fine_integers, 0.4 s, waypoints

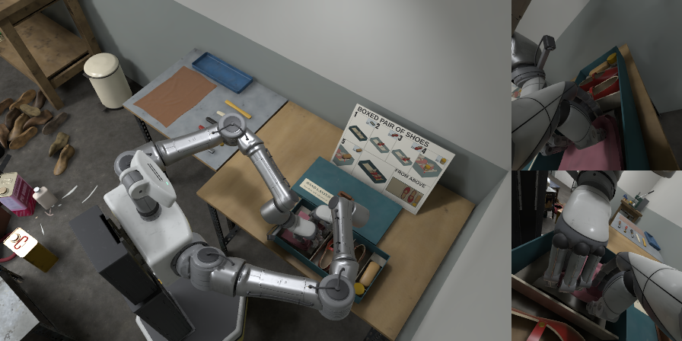R 561 -275 38, -6 -1 -100, -20 98 0, 31, tips 15 26 134, 24 74 136, 6 73 135, -11 73 131. L 483 -291 39, 14 -10 -99, -57 81 -16, 24, tips 15 -31 134, 25 -72 135, 6 -70 135, -12 -71 132. Base. Camera -7 -678 1493, 31 45 -84, 78 -63 -4
56081,-27527,3807,3154,-30678,82,3098,1461,2645,13397,2397,7408,13628,614,7318,13498,-1116,7315,13148,48288,-29082,3930,-9178,28899,-2039,2441,1531,-3069,13388,2472,-7236,13534,635,-7024,13516,-1159,-7061,13184,0,0,0

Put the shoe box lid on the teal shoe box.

56105,-27521,5095,3154,-30676,92,3880,1407,2310,13444,2516,7868,13565,617,7793,13569,-1116,7815,13148,48213,-28982,5250,-9180,28898,-2041,3008,1431,-2769,13388,2472,-7336,13534,645,-7434,13507,-1159,-7473,13088,1,-2,2
